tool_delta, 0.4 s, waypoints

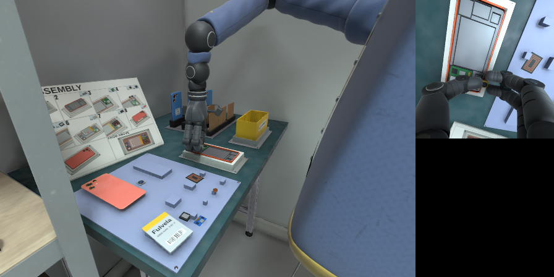R -35 323 663, -1 100 -3, -28 -3 -96, 5, tips 0 -15 158, 15 10 159, -15 14 160. Camera 366, 0 39 92, 100 -1 0

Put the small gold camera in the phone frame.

R501487514501500499495t500503499i500500500m500496498
